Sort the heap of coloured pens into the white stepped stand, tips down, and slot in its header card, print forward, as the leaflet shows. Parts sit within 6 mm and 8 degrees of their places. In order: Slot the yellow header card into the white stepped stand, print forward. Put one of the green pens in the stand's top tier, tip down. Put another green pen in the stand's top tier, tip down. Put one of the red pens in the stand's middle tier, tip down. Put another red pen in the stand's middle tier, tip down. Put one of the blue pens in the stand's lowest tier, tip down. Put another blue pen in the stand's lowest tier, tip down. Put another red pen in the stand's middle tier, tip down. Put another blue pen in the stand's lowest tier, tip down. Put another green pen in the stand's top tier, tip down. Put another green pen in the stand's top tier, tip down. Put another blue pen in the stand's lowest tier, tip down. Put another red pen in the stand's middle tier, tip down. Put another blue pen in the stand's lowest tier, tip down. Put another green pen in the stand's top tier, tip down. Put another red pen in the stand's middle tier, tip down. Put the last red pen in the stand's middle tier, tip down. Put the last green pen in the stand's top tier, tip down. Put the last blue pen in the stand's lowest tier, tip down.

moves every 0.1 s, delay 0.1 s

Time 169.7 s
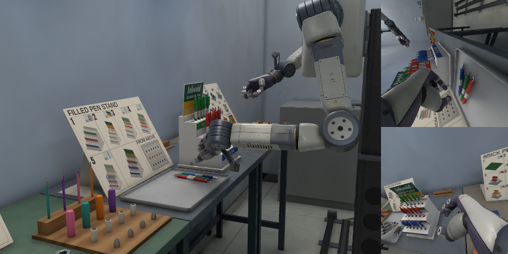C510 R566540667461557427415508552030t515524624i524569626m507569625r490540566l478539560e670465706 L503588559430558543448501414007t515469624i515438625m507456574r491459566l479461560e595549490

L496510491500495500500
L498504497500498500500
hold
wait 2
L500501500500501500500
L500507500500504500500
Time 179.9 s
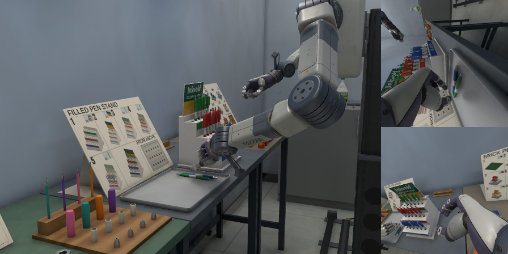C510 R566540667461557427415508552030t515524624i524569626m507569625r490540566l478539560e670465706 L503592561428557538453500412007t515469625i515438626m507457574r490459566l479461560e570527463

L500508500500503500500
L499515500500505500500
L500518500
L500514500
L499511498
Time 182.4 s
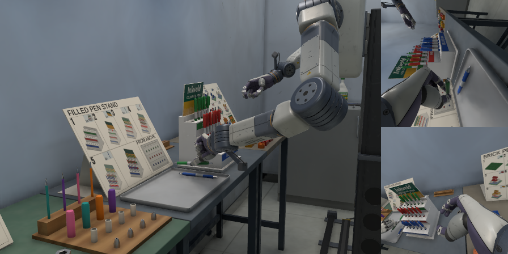C510 R566540667461557427415508552030t515524624i524569626m507569625r490540566l478539560e670465706 L502586564431563536471521407000t515465625i516442626m507457570r490459562l478460556e570527463

L498461523521472479500l501500500
L498462522521472479500
L498462523521472479500
L498461523521472480500
L498461523521472479500
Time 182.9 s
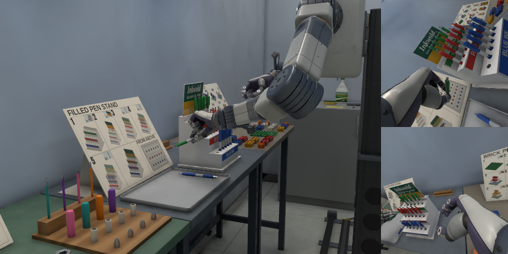C510 R566540667461557427415508552030t515524624i524569626m507569625r490540566l478539560e670465706 L501567575440574530527553420000t515464624i516442626m507457570r490459562l479460556e557522464

L497463521520473478500e497528529
L496464520519474475500
L496466519519476474500
L497467519519478472500
L498468518519479471500
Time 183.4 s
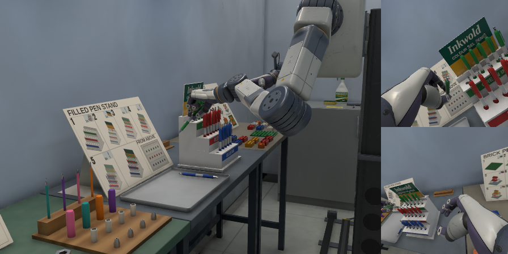C510 R566540667461557427415508552030t515524624i524569626m507569625r490540566l478539560e670465706 L501549586459585534576552462000t515464624i516442626m507457570r490459562l479460556e555535479

L498470518518480471500e487522554
L498474519517480472500e488519558
L498481520515482476500e491515556
L499488520512485480500
L500495518508489486500
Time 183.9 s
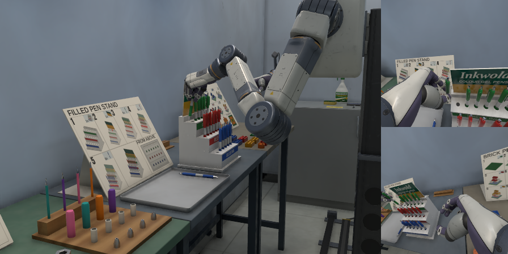C510 R566540667461557427415508552030t515524624i524569626m507569625r490540566l478539560e670465706 L501536596486585551599515504000t515464624i516442626m507457570r490459562l479460556e551546505

L501500514505493492500
L500503509502496497500
hold
hold
L500500500500500500500
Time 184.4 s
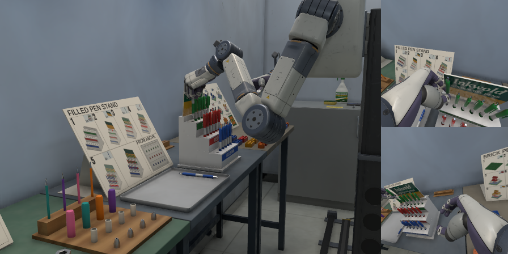C510 R566540667461557427415508552030t515524624i524569626m507569625r490540566l478539560e670465706 L501535602491582556599500516000t515464624i516442626m507457570r490459562l479460556e551548516

hold
hold
L500504499500502501500
L501508498500503502500
L501513497
L500517499
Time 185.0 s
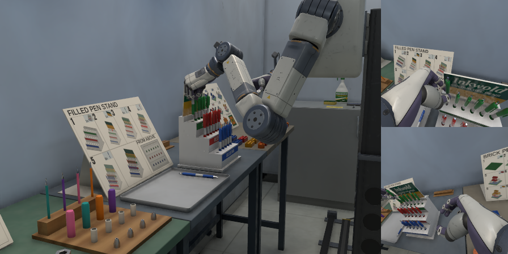C510 R566540667461557427415508552030t515524624i524569626m507569625r490540566l478539560e670465706 L501537602491582556599501514000t515464624i516442626m507457570r490459562l479460556e552548515

L499523501498500499500
L499527503496500499500
L500525502
L500520501t499498499e505501493
L500512499500500499500t500499500i500501500e502500494
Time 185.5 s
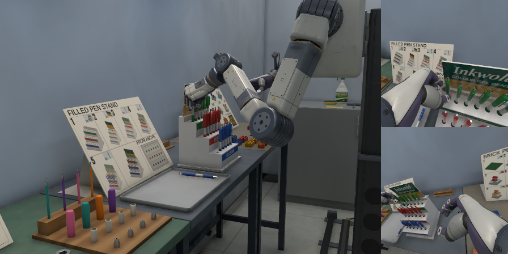C510 R566540667461557427415508552030t515524624i524569626m507569625r490540566l478539560e670465706 L501547602492584554599501513000t515464624i516442626m507457570r490459562l479460556e556550512

L500506499t500501500i500499500
Lt501503500i500497500
Lt501504500i500496500
Lt500503500
Lm500500502r500500502l500500501
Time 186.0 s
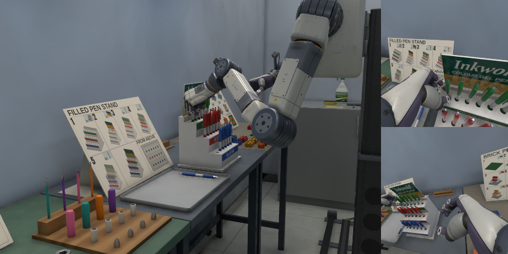C510 R566540667461557427415508552030t515524624i524569626m507569625r490540566l478539560e670465706 L501551602492584554599500513004t515467624i516440626m507456570r490459562l479460556e557550510

L500500500l500500502
Lm500500502r500500502
L500498498m499500502r500500502
L501495494499500501500m499500502l500500501
L502493488498502503500
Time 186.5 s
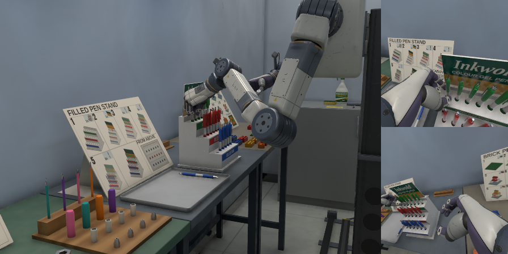C510 R566540667461557427415508552030t515524624i524569626m507569625r490540566l478539560e670465706 L501550602493584554599500513006t515469624i516437626m507457572r490459565l478460558e557550510

L503493483496505507500m500500501r500500501
L503496479494510513500l501501501
L503502478491515519500
L503509478488519524500
L503514480486522528500
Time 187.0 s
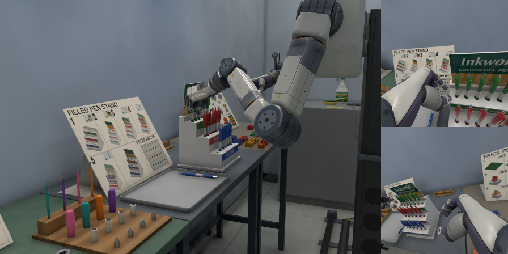C510 R566540667461557427415508552030t515524624i524569626m507569625r490540566l478539560e670465706 L502549593485586548598517500006t515469624i516437626m506457574r490460566l479461560e557546497

L503517481485523530500e506471447
L503519482484524531500e506470453
L503520481484524531500e508471459
L503520481485523530500e511475466
L502519480485523530500
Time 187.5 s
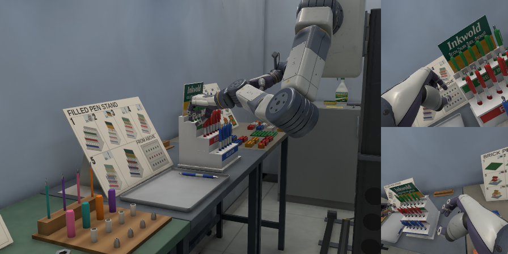C510 R566540667461557427415508552030t515524624i524569626m507569625r490540566l478539560e670465706 L502556583457583537571556457006t515469624i516437626m506457574r490460566l479461560e560533474

L502519481486523530500
L503518484486521526500
L503517487488518521500
L501513492490514516500
L501513494490512514500
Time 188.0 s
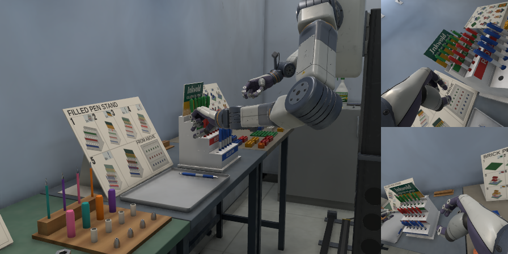C510 R566540667461557427415508552030t515524624i524569626m507569625r490540566l478539560e670465706 L503564575436566539520563425006t515469624i516437626m506457574r490460566l479461560e570528464

L501518494486513514500
L502528493479516516500e534524523
L503535495474519517500e499506507
L502540496471520516500e475494495
L501540494472518514500e471491493
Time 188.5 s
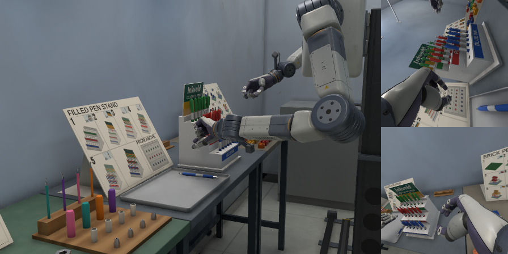C510 R566540667461557427415508552030t515524624i524569626m507569625r490540566l478539560e670465706 L504575572429560538485540409006t515469624i516437626m506457574r490460566l479461560e585538472

L502536491477515512500
L503528490483512510500
L503517490491508506500
L501509492495504504500
L500504496
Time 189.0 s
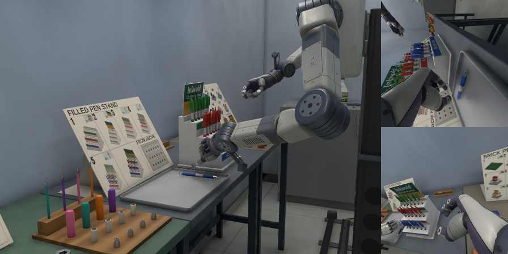C510 R566540667461557427415508552030t515524624i524569626m507569625r490540566l478539560e670465706 L504591568426558534459502409006t515469624i516437626m506457574r490460566l479461560e575534469

hold
hold
hold
L501510501500498499500
L502519502501497499500
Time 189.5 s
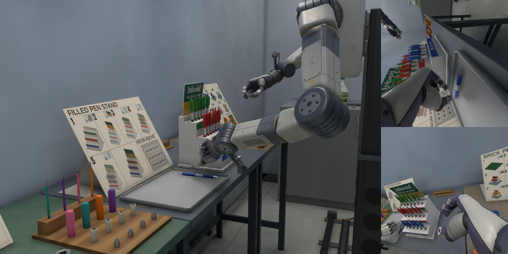C510 R566540667461557427415508552030t515524624i524569626m507569625r490540566l478539560e670465706 L504592567426557534458500409006t515469624i516437626m506457574r490460566l479461560e575534469

L502521502
L501516501500499500500
L500510501
L500505500
hold
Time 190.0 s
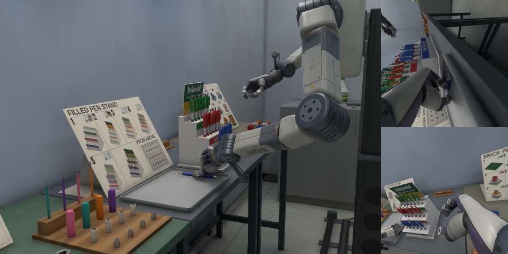C510 R566540667461557427415508552030t515524624i524569626m507569625r490540566l478539560e670465706 L505599567425558532461500408006t515469624i516438626m506457574r490460566l479461560e577537472

Li499500499
hold
Lt500495500i500506500
L500501500i500503500
Lt501495500i501504500
Lt500495500i501507500
Lt501500500i500504500
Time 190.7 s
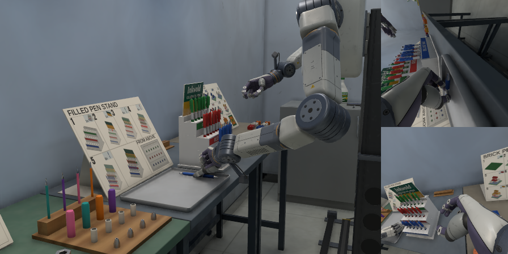C510 R566540667461557427415508552030t515524624i524569626m507569625r490540566l478539560e670465706 L505600567425558532461501408001t515465625i516440626m506457574r490460566l479461560e577537472

Lt501496498i501505498m500500499r500500499l500500499
Lt501495498m500500497r500500497l500500498
Lt500491498i501507498l500500497
Lt500493499m500500497r500500497
Lm500500497r500499497l501499498
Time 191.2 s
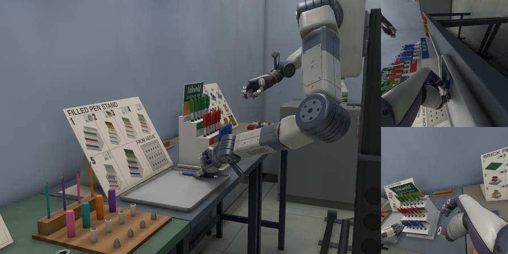C510 R566540667461557427415508552030t515524624i524569626m507569625r490540566l478539560e670465706 L505600567425558532461501408000t515464624i516442626m506456572r490460564l478461558e577537472

hold
hold
L500501500
L500499499
L502496497499497499500
L506492495500494499500e508496493
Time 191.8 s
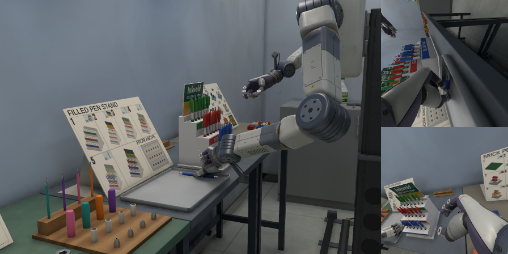C510 R566540667461557427415508552030t515524624i524569626m507569625r490540566l478539560e670465706 L505599567425558532461500408000t515463625i516442626m506456569r490459561l479460556e577537472

L512489490500488497500
L517490483500482496500
L521494476499476494500
L522499472498473492500i501506498m500500499l500500499
L518503475498476488500t500497499i500503499
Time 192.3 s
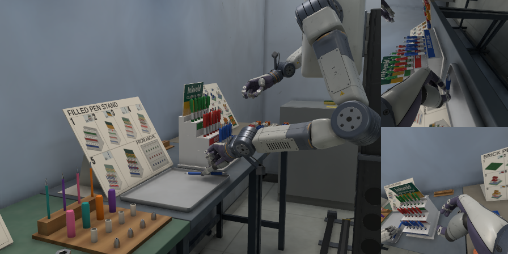C510 R566540667461557427415508552030t515524624i524569626m507569625r490540566l478539560e670465706 L512596559423563511487502401000t515464625i516442626m506456569r490459561l479460556e600541477

L511504482498483484500t500501500i500499500m500500501l500500501
L503503490500491477500t500503500i500497500m500500501l500500501e500510520
L497501496501497470500t500504500i499495500e469512504
L493499499502499465500t500505500i499494500m500500501r500500502l500500501e446512491
L491499500503500462500t500503500i499497500m500500502r500501503l501501502e436511492
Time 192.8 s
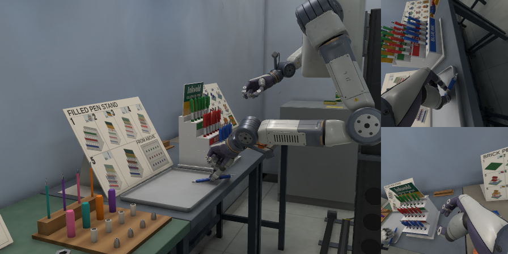C510 R566540667461557427415508552030t515524624i524569626m507569625r490540566l478539560e670465706 L517598552451587497507500400004t514467625i515439626m506456570r490459561l478460556e614547493

L491499500503500460500i500499499m500500502l501501503
L491499500503500460500i500501499m500500502r500500502
L491500500503500460500m500500502r500500502
L492501499504500460500m500500502l500500501
L492501499504500463500
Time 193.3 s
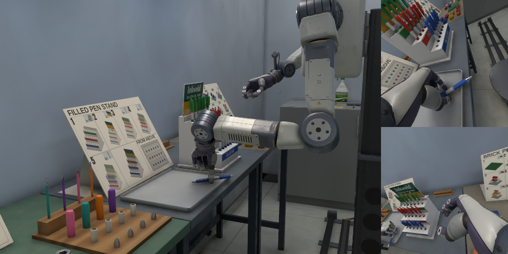C510 R566540667461557427415508552030t515524624i524569626m507569625r490540566l478539560e670465706 L515598552515599501508500400007t514469625i515438625m506456573r490460565l479461559e583551493

L493501499503501467500t500496499i500502500m500500501r500500501
L495501500502501475500t501493499i501504500
L497501501501500482500i501505500
L498501500500500491500t500496500i500505500
Lt500499500i500502500
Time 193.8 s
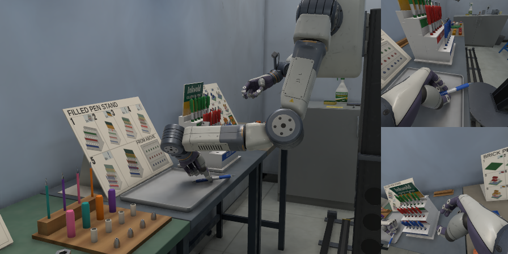C510 R566540667461557427415508552030t515524624i524569626m507569625r490540566l478539560e670465706 L514598552556582504508500400001t515464624i516441626m506456574r490460566l479461560e562549500

L500500500t500497499i500504499m500500498r500500498l500500498
L500500500500500500500i501503498m500500497r500500497
Lt501494498i501506498m500500497l501500497
L500500500i501505499m500500497r500500497
Lm500500497l500499498
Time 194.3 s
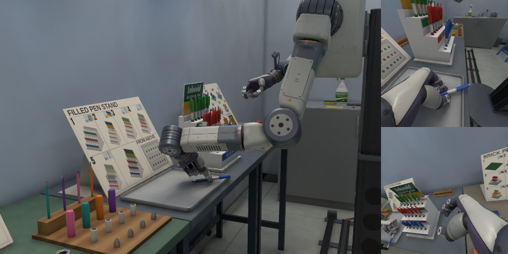C510 R566540667461557427415508552030t515524624i524569626m507569625r490540566l478539560e670465706 L514598552558582504507500400000t515464624i516442625m506456571r490460563l479461557e561549501

L500499500t500496499i500504499r500499498
L500495500
L501490501501501502500t500497500i500503499m500500501
L502483504504504506500r500500501l501500501
L503478507507508510500
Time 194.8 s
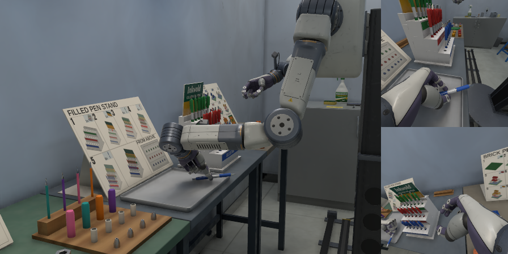C510 R566540667461557427415508552030t515524624i524569626m507569625r490540566l478539560e670465706 L514596552556583505507501400001t515464625i516442626m507456569r490459561l478460555e561549500

L505474511511512516500t501497499m500501501r500500502e510502498
L506473514515515520500l500501501
L508474517517518524500m500500501
L508476518518520526500i500502499m500500501
L508478518519521527500l500500501
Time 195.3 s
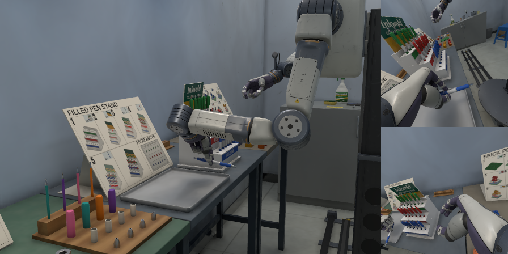C510 R566540667461557427415508552030t515524624i524569626m507569625r490540566l478539560e670465706 L516584559529595514479521404000t515464625i516442626m507457571r490459563l479461557e566549498

L508479517519520526500e512503499
L508478518520520527500e512503501
L509479519520519527500r500501501e512503501
L509479520520519528500m500500501e513503500
L510480521520517528500e514504502
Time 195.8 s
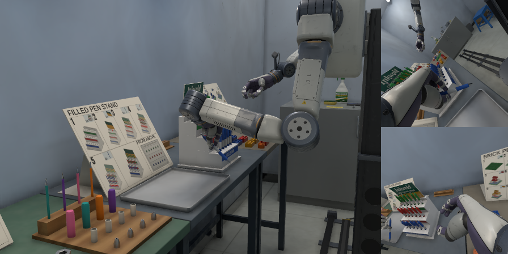C510 R566540667461557427415508552030t515524624i524569626m507569625r490540566l478539560e670465706 L518573569494591541437529428000t515464625i516441625m507457571r490459564l478461558e572551497

L510479523520515529500e516504504
L511481525521514529500e518504506
L510484527520514528500e516504508
L509488527518512525500e513505510
L507493526514510520500e509505511
